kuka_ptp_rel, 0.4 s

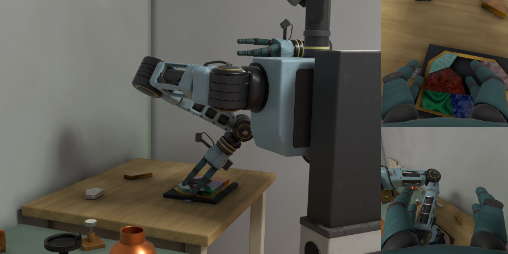R joints 33 -11 -11 143 62 -95 74, 334 31 427, 22 97 -7, 95 -20 23, 112, tips 19 -66 131, 19 66 131, -19 66 131, -19 -66 131. L joints 96 25 -123 127 -117 100 71, 368 184 43, 34 54 -77, 82 -57 -3, 95, tips 19 56 131, 19 -55 131, -19 -52 133, -19 52 132. Torso joints 712. Base. Camera -1039 833 464, 90 -41 -16, -41 -91 1

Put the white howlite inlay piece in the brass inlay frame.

L: PTP_REL {A1 1.04, A2 0.68, A3 0.76, A4 0.96, A5 0.97, A6 0.56, A7 -0.44}
L: GRIP(89.3)
L: SET_thumb({thumb_x 0.0, thumb_y -4.2, thumb_z 0.1})
L: SET_index({index_x 0.0, index_y 4.4, index_z 0.1})
L: SET_middle({middle_x 0.0, middle_y 3.7, middle_z -1.1})
L: SET_ring({ring_x 0.0, ring_y -5.3, ring_z 0.1})
